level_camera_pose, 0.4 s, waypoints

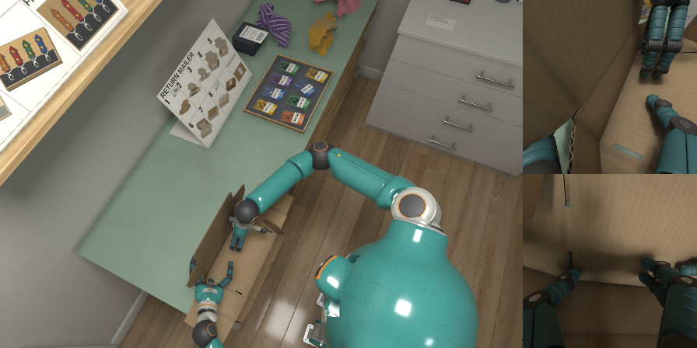R -140 1162 331, -20 98 1, -22 -4 -97, 84, tips 0 -51 145, 12 51 147, -12 50 147. L -228 1148 223, -4 39 92, 96 26 -7, 106, tips 0 62 146, 12 -61 147, -12 -61 147. Base. Camera 2032, -5 90 44, 100 5 0
R465790333480598501478496403084t500500500i500500500m500500500 L443787306496539592596526493106t500500500i500500500m500500500 B500500500

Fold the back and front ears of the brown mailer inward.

R465792334480598501478496403087t500496500i500498501 L446787300512537592594525478063t500477501i500517502m500517502
